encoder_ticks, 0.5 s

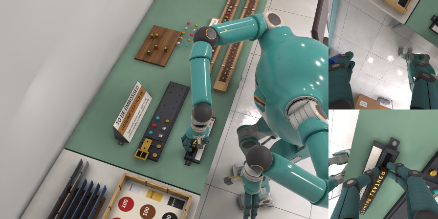R joints 137 12 -99 76 109 -70 86, 441 169 39, 7 -1 -100, 100 3 7, 17, tips 0 -17 145, 12 16 147, -12 17 147. L joints -22 95 79 109 -72 115 -66, 330 480 234, 0 0 -100, 0 -100 0, 126, tips 0 75 145, 12 -74 147, -12 -74 147. Torso joints 367. Base. Camera 634 978 1394, -5 -60 -80, -100 9 0
3603,2180,917,2909,3284,1254,3028,17,0,-17,145,12,16,147,-12,17,147,1801,3133,2945,3284,1229,3359,1295,126,0,75,145,12,-74,147,-12,-74,147,367,0,0,2048

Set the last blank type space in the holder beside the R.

3628,2252,941,2974,3293,1230,2990,17,0,-18,145,12,17,147,-12,17,147,1801,3133,2944,3285,1230,3358,1296,126,0,75,145,12,-74,147,-12,-74,147,368,0,0,2048
